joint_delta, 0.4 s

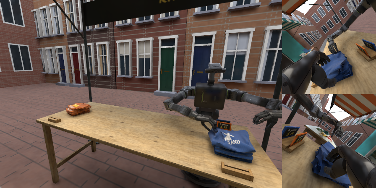R joints 78 31 -64 75 125 -56 -62, 578 -14 82, 4 52 -85, 6 85 53, 21, tips 15 29 124, 21 65 125, 4 65 125, -12 65 122, -28 66 110. L joints 93 43 -63 51 133 -91 -74, 599 256 175, 2 -43 -90, -5 90 -43, 59, tips 15 -9 124, 21 -84 125, 4 -84 125, -12 -85 122, -28 -87 110. Torso joints 182. Base. Camera 1588 -154 545, -90 -38 -22, -39 92 0

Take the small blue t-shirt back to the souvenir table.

R497517511504506484495512t500492500i500508500m500508500r500508500l500508500 L500500500500500500500501t500500500i500500500m500500500r500500500l500500500
